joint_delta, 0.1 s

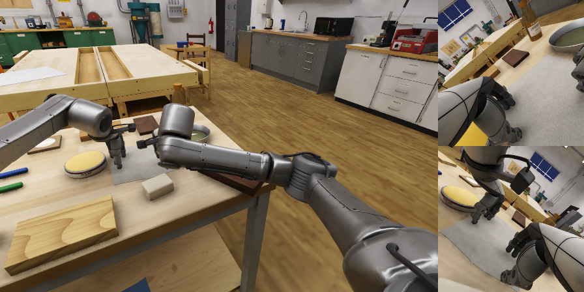R joints 58 43 -48 108 32 -86 64, 733 -156 40, 16 0 -99, 99 -1 16, 38, tips 14 23 135, 26 78 136, 7 76 135, -11 79 132. L joints 87 20 -65 40 -116 60 -148, 836 -32 16, 2 0 -100, -99 16 -2, 46, tips 13 -19 134, 24 -81 136, 6 -81 135, -11 -82 131. Torso joints 578. Camera 135 -42 449, 76 -39 -52, -46 -89 0

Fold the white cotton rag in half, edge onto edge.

R520499507447541527453505t500498500i500502500m500505500r500502499 L497500498503496496505499t500499500i501499500m500500500r500500500
